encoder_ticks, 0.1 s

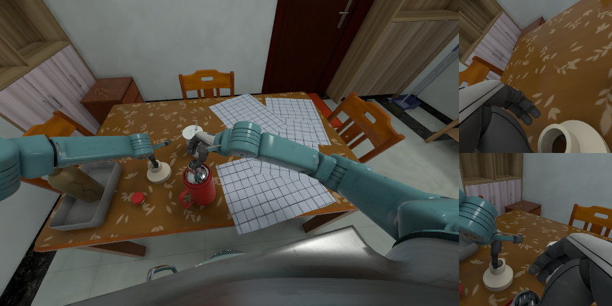R joints 46 26 -59 120 -151 70 -100, 428 34 275, -6 58 -81, 99 11 0, 48, tips 16 15 124, 21 78 126, 4 78 125. L joints 87 25 -124 75 -131 59 -68, 581 238 115, 0 0 -100, -82 -57 0, 63, tips 15 -7 125, 21 -86 126, 4 -86 125. Torso joints 390. Base. Head -13 52. Camera 116 -17 679, 60 -14 -79, -22 -97 0
2570,2343,1379,3417,331,2840,911,48,16,15,124,21,78,126,4,78,125,3036,2328,636,2900,553,2716,1275,63,15,-7,125,21,-86,126,4,-86,125,390,0,0,2048,1901,2640

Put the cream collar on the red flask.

2506,2407,1421,3421,358,2723,895,61,15,7,124,21,87,126,4,88,125,3037,2328,636,2901,553,2718,1275,63,15,-7,125,21,-86,126,4,-86,125,389,0,0,2048,1901,2640
